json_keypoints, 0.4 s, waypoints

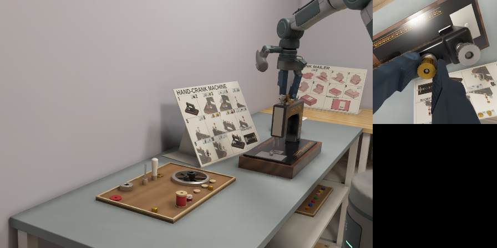R 315 -533 253, 0 1 -100, 91 42 0, 23. Base. Camera 498 1157 521, 10 -97 -23, -99 -11 5
{"arm": {"points": [315.5, -534.2, 373.1, 296.0, -542.1, 253.0, 334.7, -524.3, 253.1]}, "base": [0.0, 0.0, 0.000]}

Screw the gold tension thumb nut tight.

{"arm": {"points": [315.6, -537.9, 373.6, 296.5, -535.8, 253.6, 335.0, -538.6, 253.6]}, "base": [0.0, 0.1, 0.000]}
